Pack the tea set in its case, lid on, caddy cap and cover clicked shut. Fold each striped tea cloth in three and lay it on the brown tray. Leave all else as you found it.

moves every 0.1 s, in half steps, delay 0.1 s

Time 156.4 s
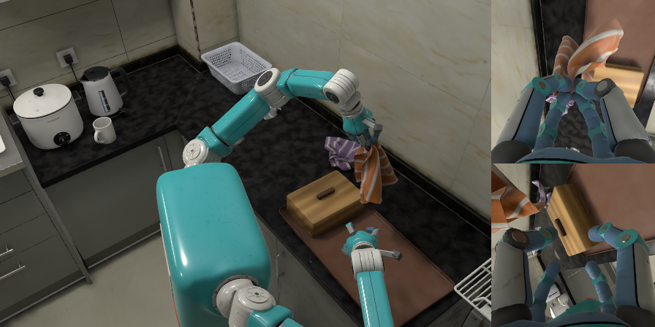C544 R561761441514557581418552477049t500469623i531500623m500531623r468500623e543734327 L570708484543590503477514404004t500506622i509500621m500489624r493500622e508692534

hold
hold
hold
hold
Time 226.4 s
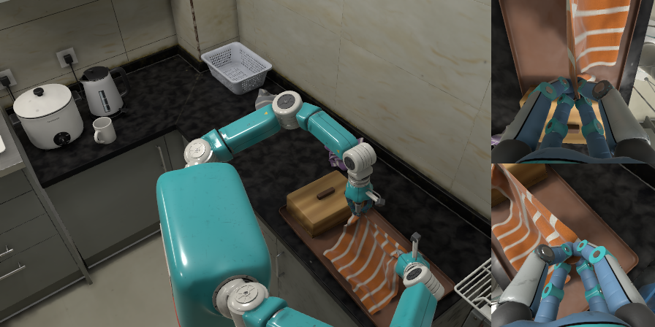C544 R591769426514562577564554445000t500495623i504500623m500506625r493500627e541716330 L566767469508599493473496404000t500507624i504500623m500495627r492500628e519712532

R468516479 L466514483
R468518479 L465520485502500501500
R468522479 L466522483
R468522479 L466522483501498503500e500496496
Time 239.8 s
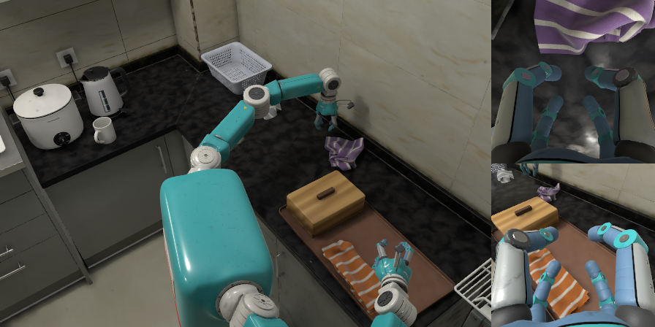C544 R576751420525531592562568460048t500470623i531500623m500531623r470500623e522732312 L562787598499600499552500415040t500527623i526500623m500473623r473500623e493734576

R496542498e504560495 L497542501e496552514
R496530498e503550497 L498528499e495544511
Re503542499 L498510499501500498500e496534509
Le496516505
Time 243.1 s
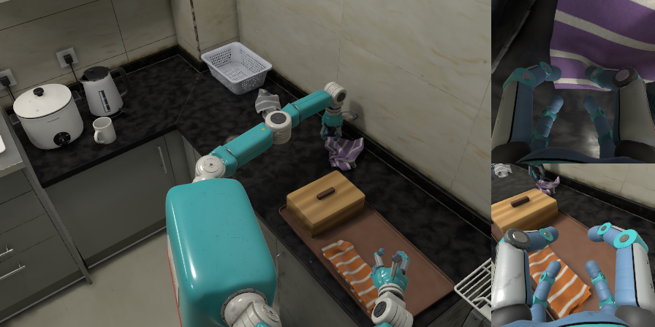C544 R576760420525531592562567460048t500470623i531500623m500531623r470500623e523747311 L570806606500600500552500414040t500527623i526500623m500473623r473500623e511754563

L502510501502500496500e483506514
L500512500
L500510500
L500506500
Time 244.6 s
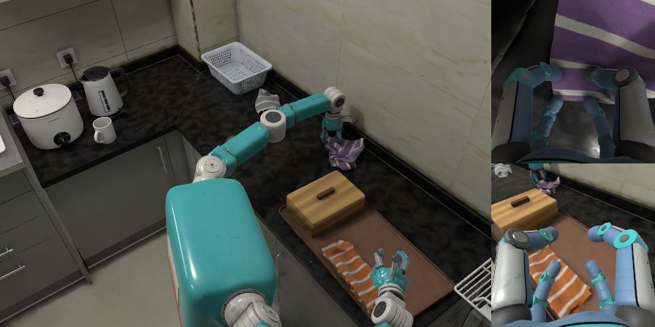C544 R576760420525531592562567460048t500470623i531500623m500531623r470500623e523747311 L571810606502600502552501414040t500526623i526500623m500473623r474500623e507757568

Lr499500501
Lt500495500i495500500m500505500r503500501
Lr504500501
Lt500494500i495500500m500505500
Lt500494500i494500500m500506500r505500500
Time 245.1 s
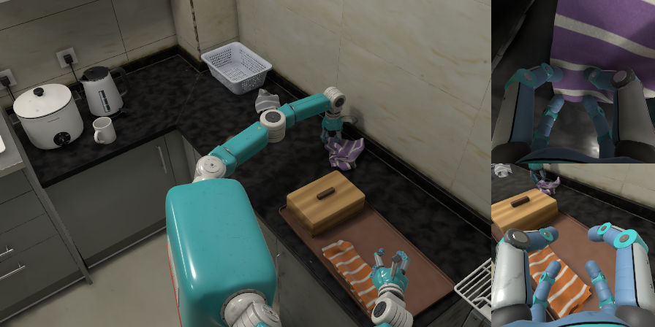C544 R576760420525531592562567460048t500470623i531500623m500531623r470500623e523747311 L570810606502600502552501414034t500523623i524500623m500476623r476500623e507757568

Lt500494500i494500500m500505500r505500500
Lt500494500i494500500m500506500r505500500
Lt500494500i494500500m500506500r504500501
Lt500494500i494500500m500506500r504500501
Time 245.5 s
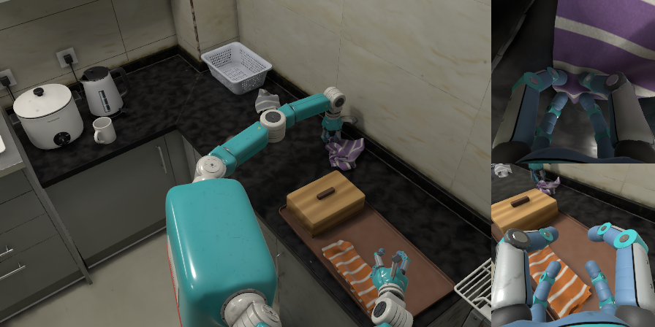C544 R576760420525531592562567460048t500470623i531500623m500531623r470500623e523747311 L571810606502600502552501414021t500516623i518500624m500482623r481500623e507757568

Lt500494500i494500500m500506500r505500500
Lt500494500i494500500m500506500r505500500
Lt500494500i494500500m500506500r505500500
Lt500494499i493500499m500506499r505500500
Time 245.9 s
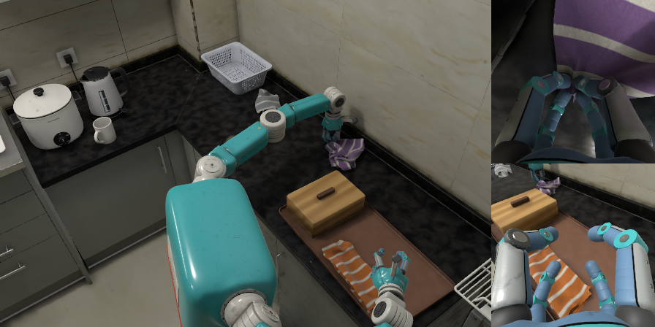C544 R576760420525531592562567460048t500470623i531500623m500531623r470500623e523747311 L571810606502600502552501414008t500510624i512500624m500488624r487500623e507756568

Lt500497499i492500499m500507499r506500500
Lt500498498i496500498m500508499r507500499
Lm500503498r507500499
Lr509500500
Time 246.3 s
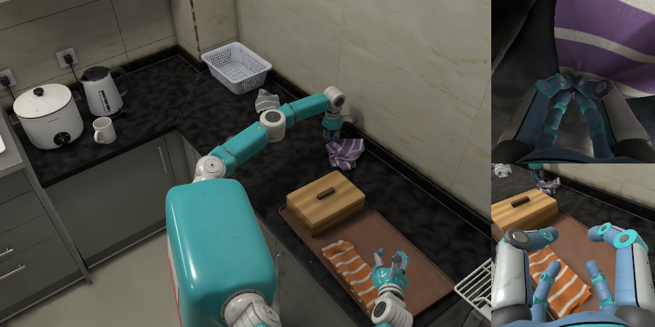C544 R576760420525531592562567460048t500470623i531500623m500531623r470500623e523747311 L571810606503600502552500414006t500509625i510500625m500490625r490500625e507756568

Lt500489494i485500492m500516491r513500492
Lt500476484i467500476m500534475r530500475
Lt500466471i457500455m500545454r540500453
Lt500465467i455500448m500546447r542500448
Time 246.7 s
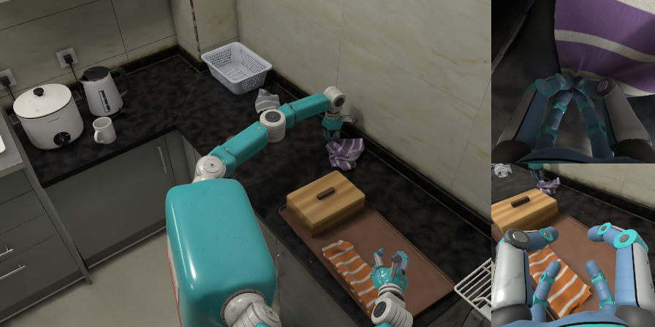C544 R576760420525531592562567460048t500470623i531500623m500531623r470500623e523747311 L571810606503600502552501414005t500509624i509500624m500491624r493500625e507756568

Lt500465468i456500449m500545448r541500449
hold
Lr541500450
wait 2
L499496497
L497490497
L497480497501500498500
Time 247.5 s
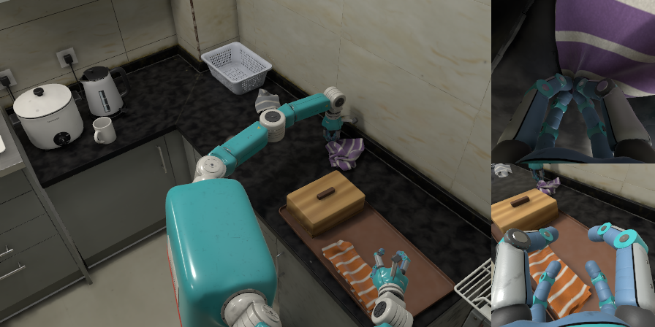C544 R576760420525531592562567460048t500470623i531500623m500531623r470500623e523747311 L570810606502600502552501414003t500508623i508500624m500492624r493500624e507756568

L495470496502500496500
L494464493502500495500
L493458490
L493452486502498496500
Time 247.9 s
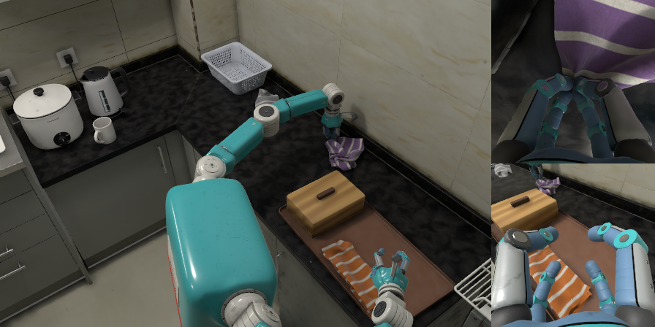C544 R576760420525531592562567460048t500470623i531500623m500531623r470500623e523747311 L570804605505600504552500414003t500508623i508500624m500492624r493500624e502753573

L492448483502498495500
L488446482503498493500
L489444480502498495500
L490442478502496495500
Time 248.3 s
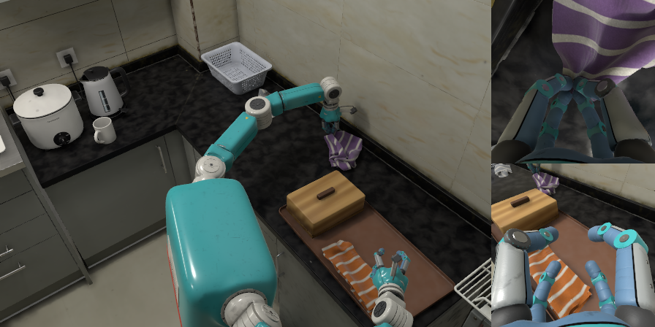C544 R576760420525531592562567460048t500470623i531500623m500531623r470500623e523747311 L568793601509599506553500415003t500508623i508500624m500492624r493500624e495748577

L490442478502496495500
L489442480502498495500
L490444478502498495500
L490444478502498495500
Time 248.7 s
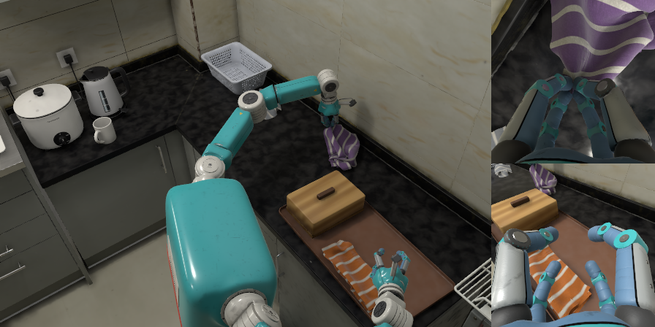C544 R576760420525531592562567460048t500470623i531500623m500531623r470500623e523747311 L566781597513599508555500416003t500508623i508500624m500492624r493500624e490742579

L488444477502496495500
L488444477501496492500
L488444477501496492500
L486444477501496492500
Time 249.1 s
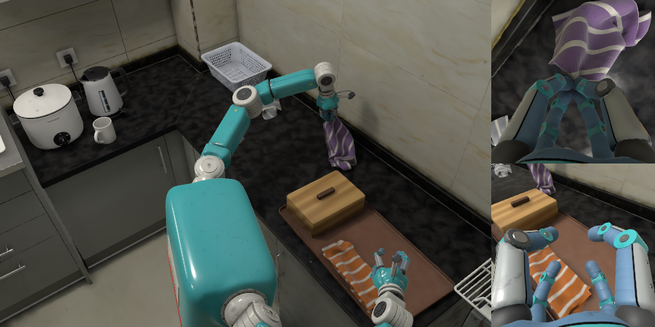C544 R576760420525531592562567460048t500470623i531500623m500531623r470500623e523747311 L564769592518598510557498418003t500508623i508500624m500492624r493500624e486737580

L487446475501496492500
L488446473500494491500
L486448472500492489500
L484448471500492489500
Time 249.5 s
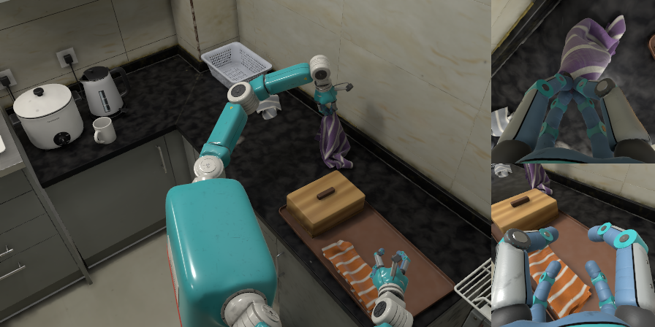C544 R576760420525531592562567460048t500470623i531500623m500531623r470500623e523747311 L562758586523597511560495420003t500508623i508500624m500492624r494500624e482733581

L484448471499494488500
L484448471499494488500
L484448471500492489500
L486446472500492489500
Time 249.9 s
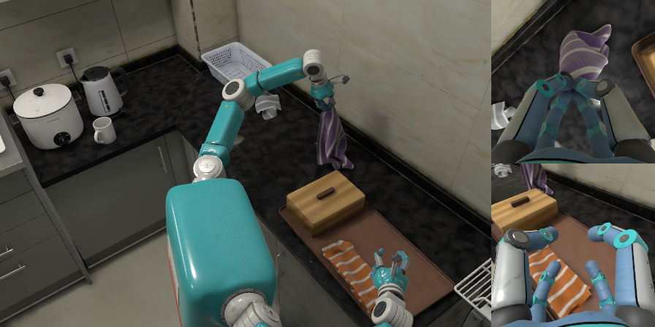C544 R576760420525531592562567460048t500470623i531500623m500531623r470500623e523747311 L559747580531594512563489423003t500508623i508500624m500492624r494500624e478730581

L486448472500494489500
L486454477500494491500
L487462479500494491500t500466469
L492472483499496493500
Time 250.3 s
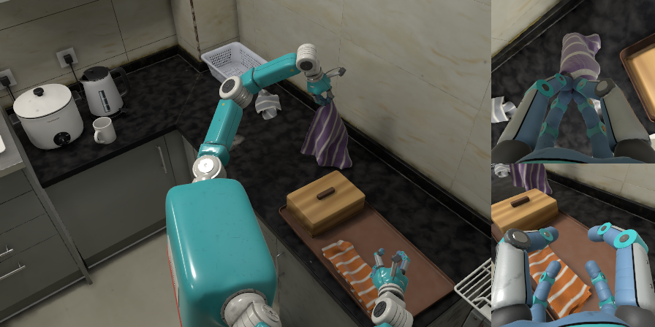C544 R576760420525531592562567460048t500470623i531500623m500531623r470500623e523747311 L556737575537592514566485427003t500508623i508500624m500492624r494500624e476726580

L494478489500498496500
L496486494
hold
hold
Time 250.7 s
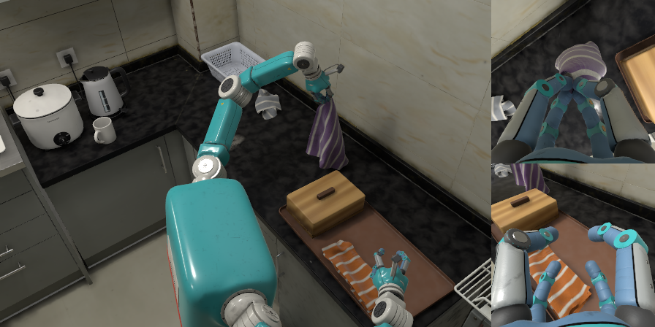C544 R576760420525531592562567460048t500470623i531500623m500531623r470500623e523747311 L555733572539591515567483428003t500508623i508500624m500492624r494500624e475725580

hold
hold
hold
Li456500450
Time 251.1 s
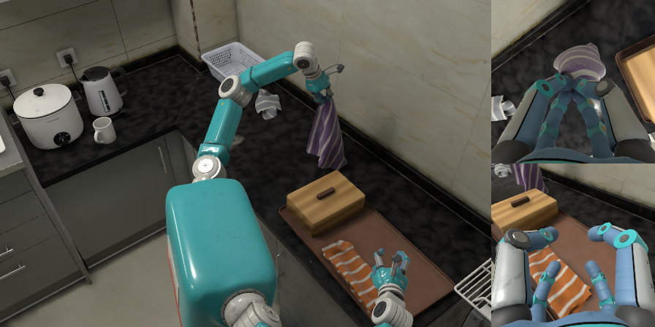C544 R576760420525531592562567460048t500470623i531500623m500531623r470500623e523747311 L555733573539591514567483428003t500508623i508500623m500492624r494500624e475725580

hold
hold
hold
hold
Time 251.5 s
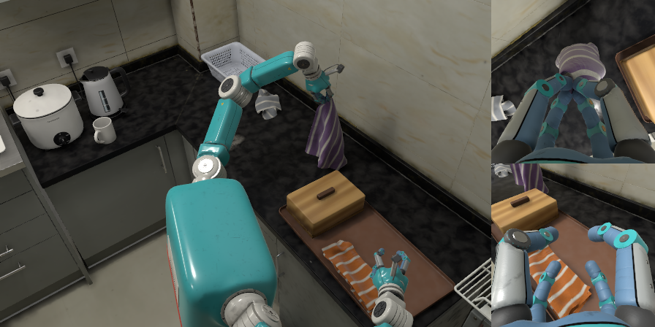C544 R576760420525531592562567460048t500470623i531500623m500531623r470500623e523747311 L555733573539591514567483428003t500508623i508500624m500492624r494500624e476725580

hold
hold
hold
hold
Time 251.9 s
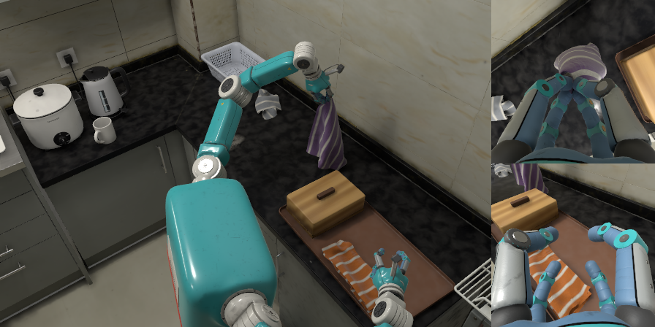C544 R576760420525531592562567460048t500470623i531500623m500531623r470500623e523747311 L555733573539591514567483428003t500508623i508500624m500492624r494500624e476725580

hold
hold
hold
hold
hold
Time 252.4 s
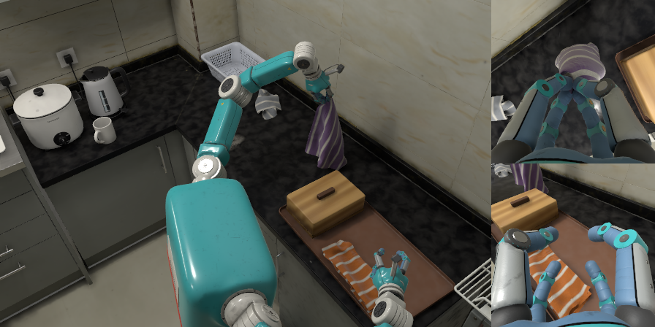C544 R576760420525531592562567460048t500470623i531500623m500531623r470500623e523747311 L555733573539591514567483428003t500508623i508500624m500492624r494500624e476725580

hold
hold
hold
hold
hold
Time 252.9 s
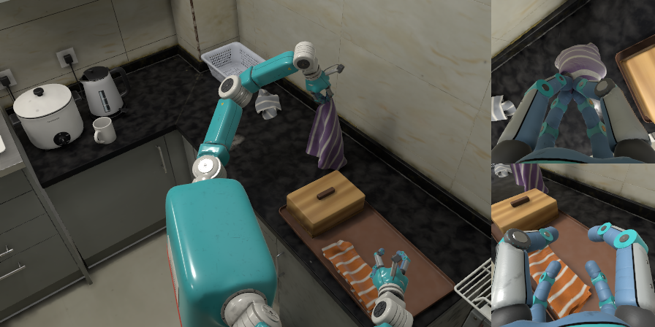C544 R576760420525531592562567460048t500470623i531500623m500531623r470500623e523747311 L555733573539591514567483428003t500508623i508500624m500492624r494500624e476725580

hold
hold
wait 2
R498490499e501504498 L498490499e496494500
R496476498501500498500e501500498 L496474498501500498500e500486500
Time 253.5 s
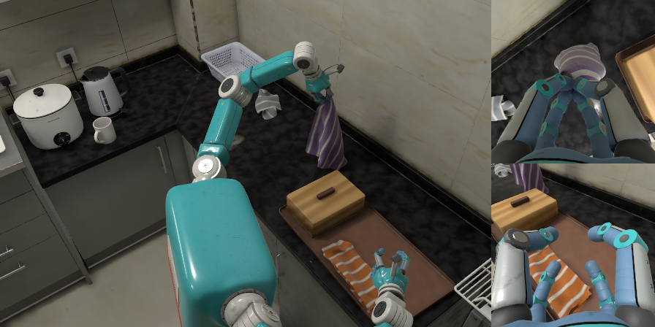C544 R576760420525531592562567460048t500470623i531500623m500531623r470500623e523747311 L555733573539591514567483428003t500508623i508500624m500492624r494500624e476725580

R496460498e501488498 L495458498e503476499
R496450498e502480501 L496450500e506470496
R498448499e504480502 L497448501e509468495
R498452499e504480502 L498452499e506466496
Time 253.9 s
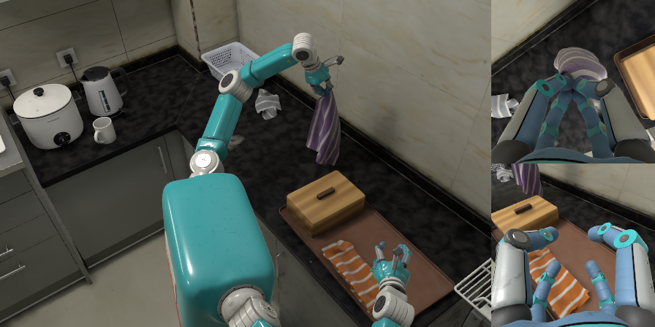C544 R576751420525531592563567460048t500470623i531500623m500531623r470500623e524745310 L554724573540590515566482427003t500508623i508500623m500492624r494500624e476720579

R498454499e503476503 L500454500e502462496
R498456499e503474503 L498456499e502462496
R499456502e503476503 L498456499e502464496
R499460502e505480504 L500460500e503466497
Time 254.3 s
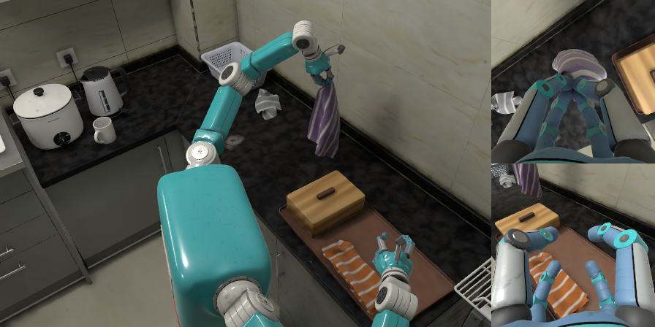C544 R576741420525531592563567460048t500470623i531500623m500531623r470500623e524740311 L554715572540591515566482427003t500508623i508500623m500492624r494500624e477711578

R500464500e503482503 L500464500e503468499
R501474498e501486503 L501474498e499472502
R500488500e503502503 L500486500
L500496500
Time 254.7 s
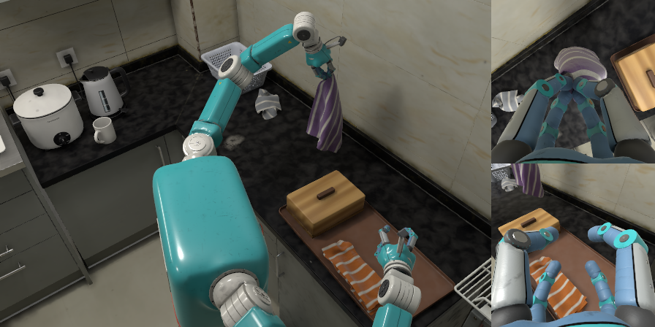C544 R576735420525531592563567460048t500470623i531500623m500531623r470500623e525736312 L555708572540591515567483427003t500508623i508500623m500492624r494500624e478704578

hold
R498494499500500500500
hold
hold
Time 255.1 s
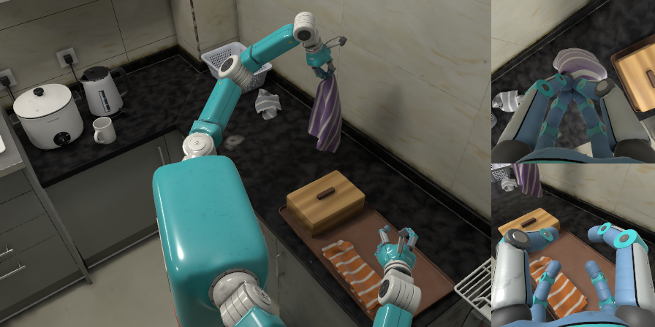C544 R576735420525531592563567460048t500470623i531500623m500531623r470500623e525737312 L555709573540591515567483427003t500508623i508500623m500492624r494500624e478704578

hold
R498498499 L500494496498496499500
R497500501 L501492487497494497500
R496504500 L503492479495492496500e495488498
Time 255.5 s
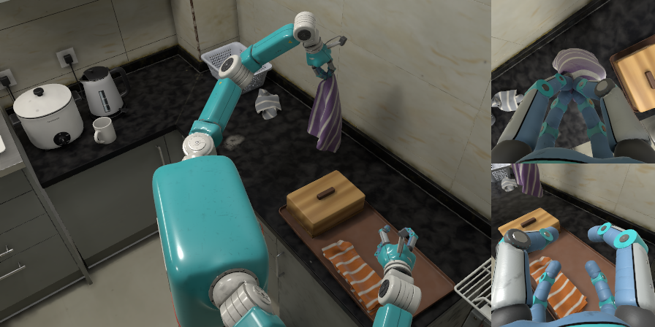C544 R576735420525531592563567460048t500470623i531500623m500531623r470500623e525737312 L555708572540591515568482429003t500508623i508500623m500492624r494500624e478704578

R496506500500502500500 L504490476492488492500
R496510500 L505486469491484492500
R497512503500502500500 L505486463491482492500
R497516503502502501500 L508484456490480489500
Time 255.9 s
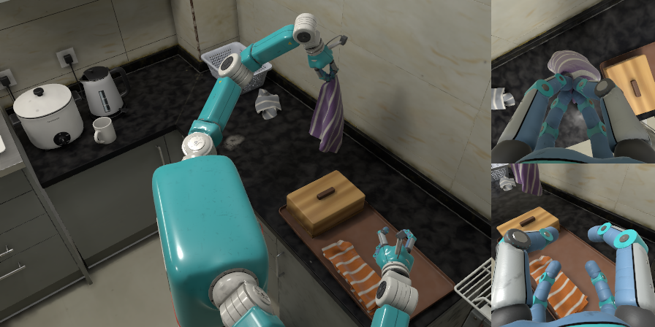C544 R575737420526531591562567460048t500470623i531500623m500531623r470500623e525737312 L557706566543589513573474437003t500508623i508500624m500492624r494500624e478702577

R494516504 L511482450487476485500
R494516504501504498500 L510480448487476485500
R495518502501504498500 L510482448486476487500
R494518504 L512484448486476487500
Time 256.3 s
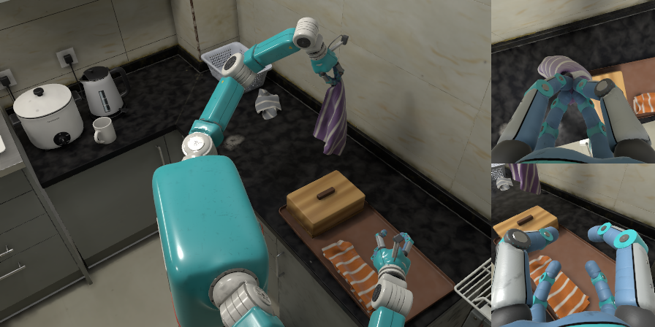C544 R575742421528530591562567459048t500470623i531500623m500531623r470500623e524737311 L559703555549586513580462453002t500507623i509500624m500492624r494500624e481701575

R496518505502502501500 L513484447486476487500
R496516505502504501500 L513488445486474492500
R496516505500504500500 L511490444485474494500
R496516505 L514492443485476494500
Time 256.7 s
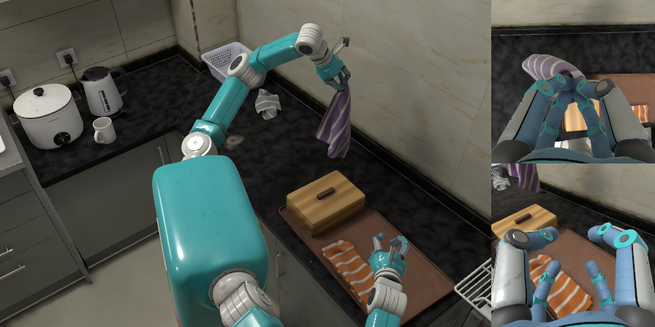C544 R574746422530529591560568458048t500470623i531500623m500531623r470500623e523738311 L562701543552584514584452473002t500507623i509500624m500492624r494500624e486699571

R495516507501502498500 L515494441485476494500e520480474
R495516507 L515496441485476495500e515472471
R495514507503502499500 L515496441485476495500
R497516507502504501500 L517498442484476497500
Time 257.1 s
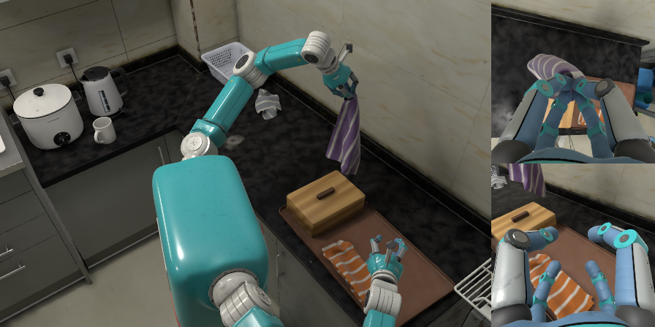C544 R574750424532529591560568458048t500470623i531500623m500531623r470500623e524738311 L566700530553584514585447494002t500507623i509500624m500492624r493500624e491695565

R497516507 L518498440482478496500
R496516505501502498500 L516496439485478495500
R495516507 L515496441485476495500
R495516507502502501500 L515498441484476497500
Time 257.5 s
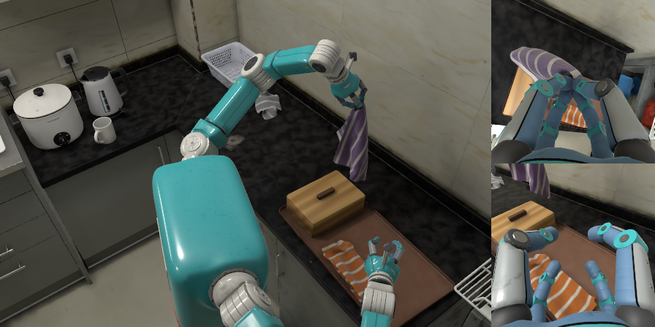C544 R573754425534528590560568457048t500470623i531500623m500531623r470500623e525740312 L570700517553584513583446515002t500507623i509500624m500492624r494500623e498692557

R497516507502504501500 L517498442484476497500
R497516507e502524505 L517500442484476497500
R495516507501502498500e502520505 L514502443484476497500
R495514507501502498500e498530504 L513506445485476500500
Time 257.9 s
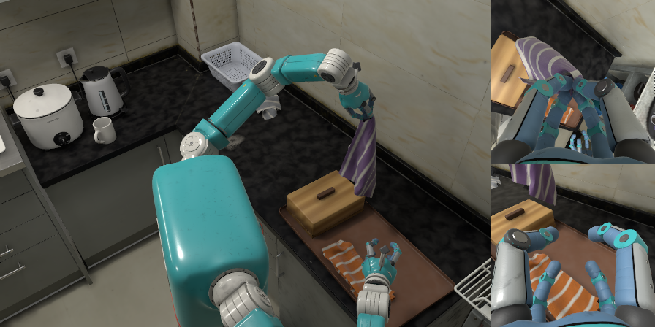C544 R573758427535527590559568456048t500470623i531500623m500531623r470500623e525746313 L573701504552585512577448537001t500507623i509500624m500492624r493500624e504691547

R497514507502502501500e499534506 L514512447487476501500
R498514505502504501500e499534508 L515514450486476503500
R498516505 L513520455485474504500
R497516507501502498500 L512524457486474507500
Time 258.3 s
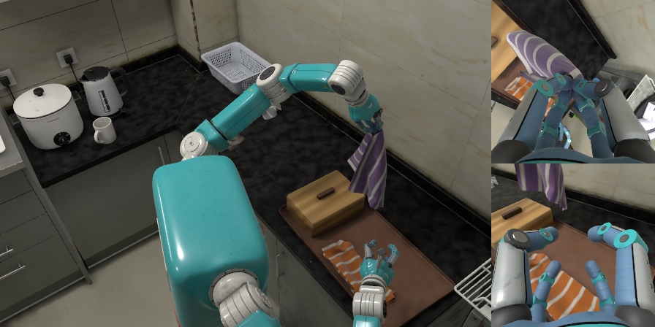C544 R573762428537526589558569456048t500470623i531500623m500531623r470500623e525752314 L577704493548587512569454556001t500507623i509500624m500492624r493500624e509691537

R497514507501504498500 L512528457486474507500
R497514507 L512530457486474507500
R497514507500502500500e493540512 L513528460485474509500
R497514507500502500500 L512524464488478508500
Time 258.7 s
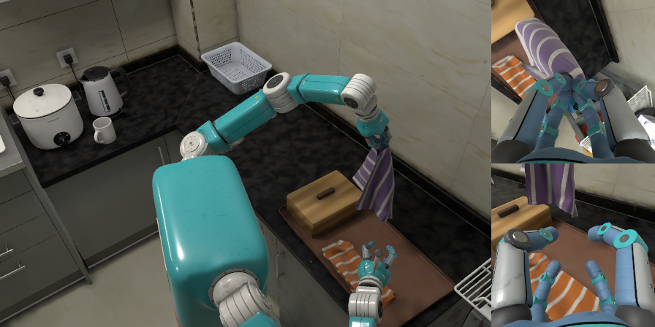C544 R572766430539525588557568455048t500470623i531500623m500531623r470500623e524760316 L579711484540591511559465573001t500507623i509500624m500492624r493500624e513693528

R498512505 L510522467489480506500
R498508505502502501500 L507518475489484504500
R497506503 L504514480491486505500
R497504503501502498500 L503510484494490504500
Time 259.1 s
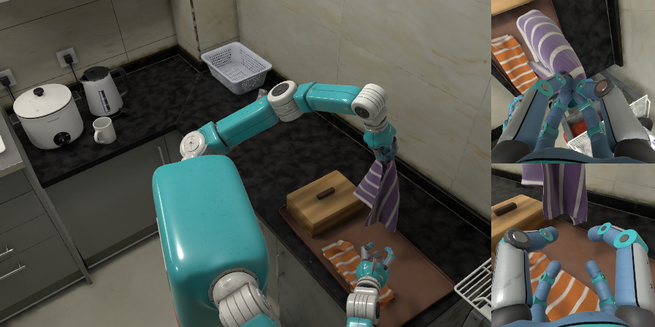C544 R572769431540525588556569455048t500470623i531500623m500531623r470500623e523766318 L582717477534594509550474583001t500507623i509500624m500492624r493500624e516695520

R497502501 L501506487497492501500
L501500494
hold
hold
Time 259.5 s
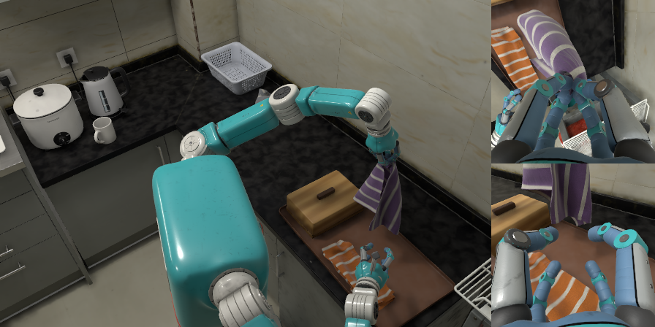C544 R572770431541524588557569454048t500470623i531500623m500531623r470500623e522768319 L582718475532594509546477586001t500506623i509500624m500492624r493500624e517696517

hold
hold
L497498501499500502500
hold
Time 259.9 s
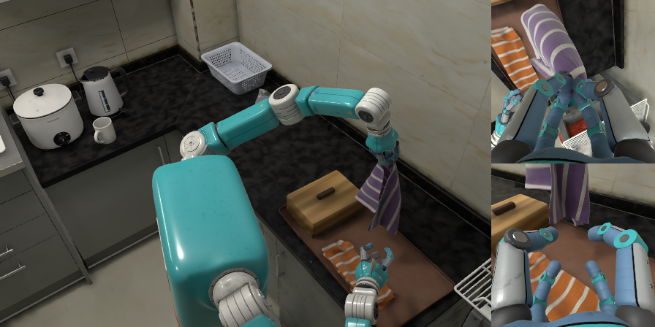C544 R572770431541524588557569454048t500470623i531500623m500531623r470500623e522768319 L582718475532594509546477586001t500507623i509500624m500492624r493500624e517696517

hold
hold
hold
hold
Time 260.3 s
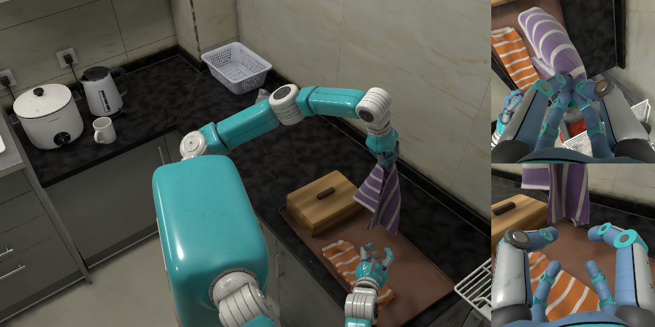C544 R572770431541524588557569454048t500470623i531500623m500531623r470500623e522768319 L582718475531595508546477586001t500506623i509500624m500492624r493500624e517696517

hold
hold
hold
hold
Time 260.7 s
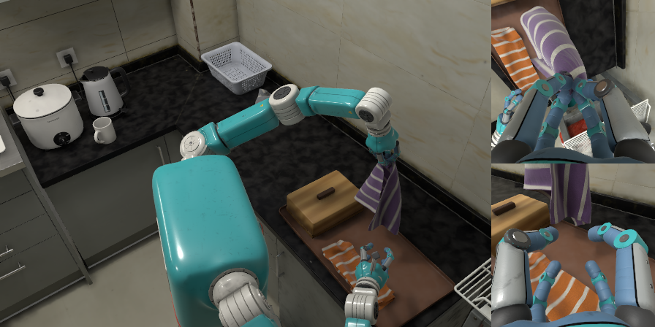C544 R572770431541524588557569454048t500470623i531500623m500531623r470500623e522768319 L582718475531595508546477586001t500506623i509500624m500492624r493500624e517696517

hold
hold
hold
hold
hold
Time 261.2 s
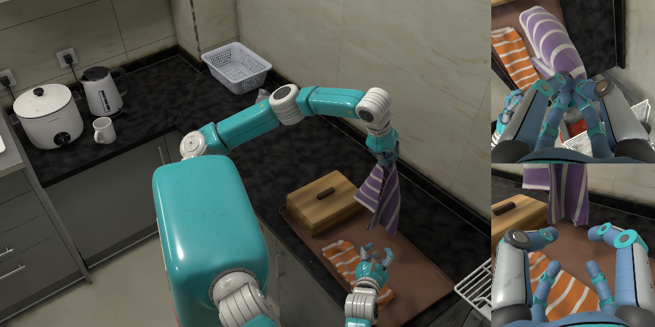C544 R572770431541524588557569454048t500470623i531500623m500531623r470500623e522768319 L582718475531595508546477586001t500506623i509500624m500492624r493500624e517696517

hold
hold
hold
R493500510500504500500t500502500i498500500m500498500r502500500e494540519
R487502520500512500500t500505498i494500498m500494498r506500498e487576540
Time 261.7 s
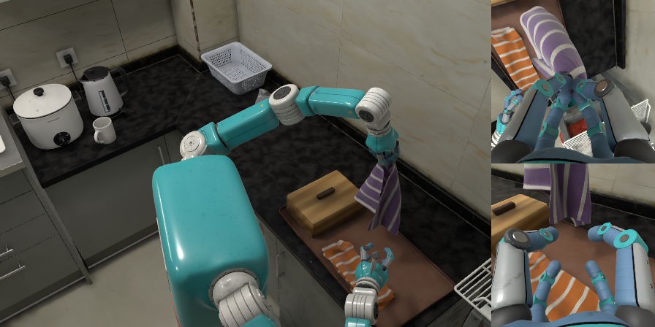C544 R572770431541524588557569454048t500470623i531500623m500531623r470500623e522768319 L582718475531595508546477586001t500506623i509500624m500492624r493500624e517696517

R483502530501518498500t500513495i481500493m500481493r519500493e476602566
R479502537501524498500t500504499i495500499m500494499r505500499e467614590
R476504544503528499500t500510497i486500495m500486495r514500495e458618617
R476504549503532499500t500495503i508500504m500508504r492500504e447610632
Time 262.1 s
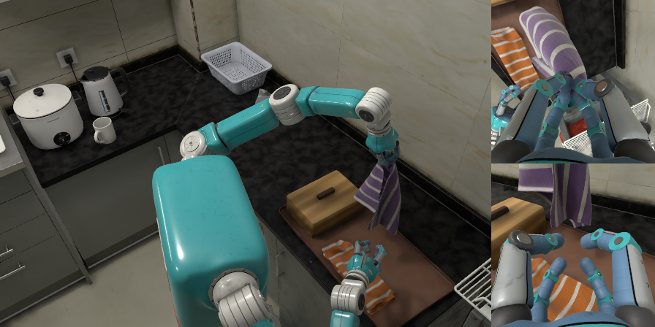C544 R569771438552524582551568448027t500479620i519500620m500519620r481500620e518789333 L582718475531595508546477586001t500506623i509500624m500492624r493500624e517696517

R476504549503532499500m500508503r492500503e437590638
R476502549503530499500e432568636 L498496499
R489502545501522498500t500497501e440544616
R502502540501514498500e455524592
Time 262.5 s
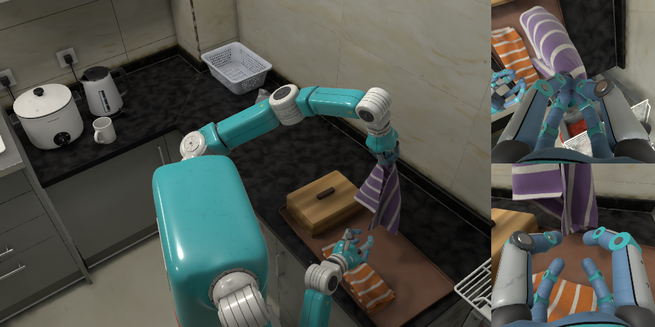C544 R565773448569522569538570439037t500475623i525500623m500525623r475500623e505809362 L582718475531595508546477586001t500506623i509500624m500492624r493500624e517696517

R512502533e471512566
R515500526
R514500519
R510498513
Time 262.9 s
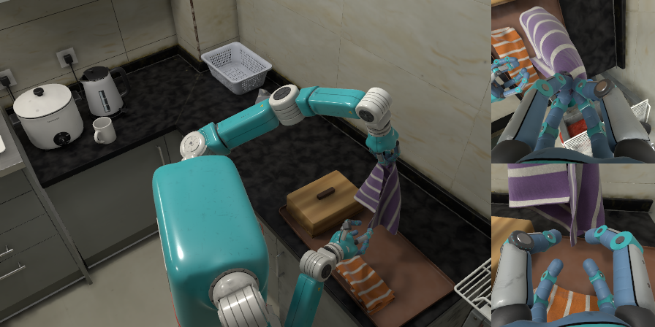C544 R567774455574521564535569437040t500474623i527500624m500526623r474500623e499812377 L582718475531595508546477586001t500507623i509500624m500492624r493500624e517696516

R503498508
R499498502
hold
hold
